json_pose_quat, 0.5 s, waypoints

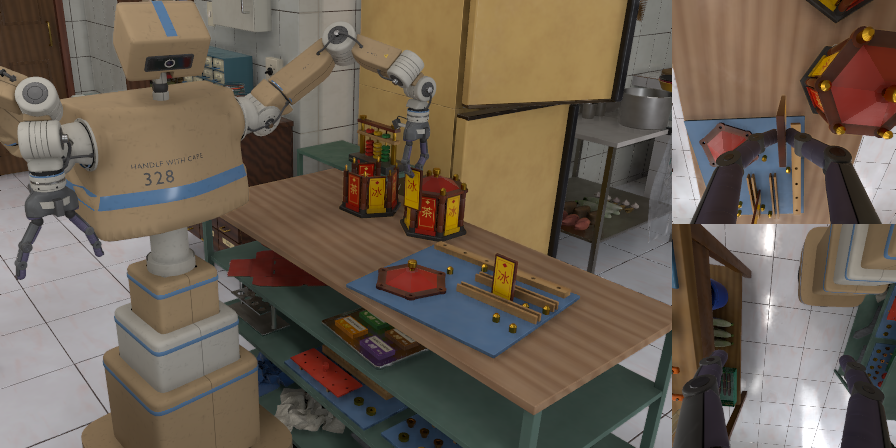R 290 -373 243, 0 0 -100, 0 100 0, 126, tips 0 -74 146, 0 74 147. L 325 593 224, 0 0 -100, -3 100 0, 2, tips 0 8 145, 0 -11 146. Base. Camera 1472 -753 790, -68 62 -38, 67 74 1
{"right": {"position": [0.290, -0.373, 0.243], "rotation": [0.001, 0.000, -1.000, 0.000], "gripper": 0.126, "thumb": [0.000, -0.074, 0.146], "index": [0.000, 0.074, 0.147]}, "left": {"position": [0.325, 0.593, 0.224], "rotation": [0.001, -0.016, 1.000, -0.002], "gripper": 0.002, "thumb": [0.000, 0.008, 0.145], "index": [0.000, -0.011, 0.146]}, "base": [0.000, 0.000, 0.000]}

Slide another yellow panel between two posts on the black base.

{"right": {"position": [0.289, -0.373, 0.243]}, "left": {"position": [0.154, 0.669, 0.262], "rotation": [-0.001, -0.001, 1.000, 0.000], "gripper": 0.000, "thumb": [0.000, -0.006, 0.138], "index": [0.000, 0.010, 0.135]}}
